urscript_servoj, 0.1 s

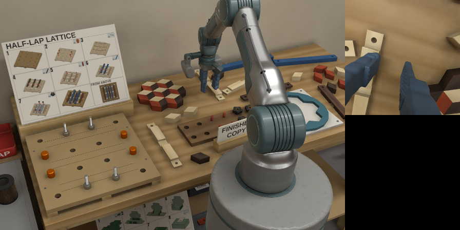R joints 13 59 76 0 44 -12, 676 -155 51, 0 0 -100, 2 100 0, 39. Torso joints 298. Base. Camera -657 631 1077, 72 -34 -60, -41 -91 2
servoj([0.2356, 1.0263, 1.3338, 0.0020, 0.7751, -0.2137])
rq_move(145)
set_torso([0.298])
set_base([0.000, 0.000, 0.0000])

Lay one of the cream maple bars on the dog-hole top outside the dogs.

servoj([0.2366, 1.0216, 1.3298, 0.0024, 0.7839, -0.2151])
set_base([0.000, 0.000, 0.0001])
